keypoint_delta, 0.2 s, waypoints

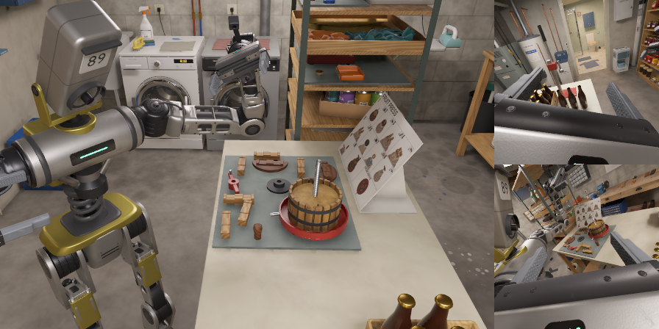R -388 424 571, 75 7 65, 62 25 -74, 110. L -22 297 828, -6 7 -100, -90 43 9, 110. Base. Camera 836, 0 53 85, 100 0 0

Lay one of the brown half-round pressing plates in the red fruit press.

R499500501500499500500499500 L499500501501499500501499500 B552502551
